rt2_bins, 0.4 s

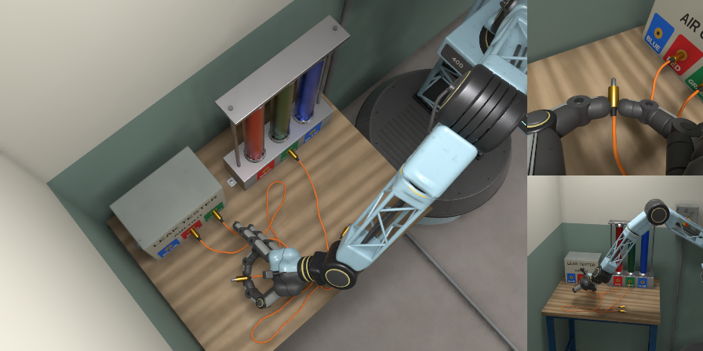R 931 -12 81, 62 -49 -61, -58 -81 7, 7, tips 0 -17 159, 30 127 155, 0 13 160, -30 122 159. Base. Camera 994 130 1448, -19 -22 -96, -75 66 0

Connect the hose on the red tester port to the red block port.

0 77 114 130 132 125 71 255 128 128 128 128 128 128 128 128 128 128 128 128 128 128 128
